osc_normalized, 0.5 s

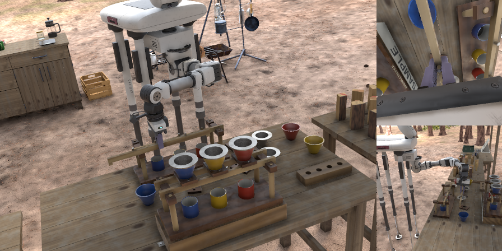R 691 -388 239, -4 2 -100, -98 20 5, 11. Base. Camera 1988 -958 1010, -79 43 -45, 53 84 -12

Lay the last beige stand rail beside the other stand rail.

[-0.561, 0.500, 0.055, 0.040, 0.138, -0.007, 1.00, 0.000, 0.000, 0.000]
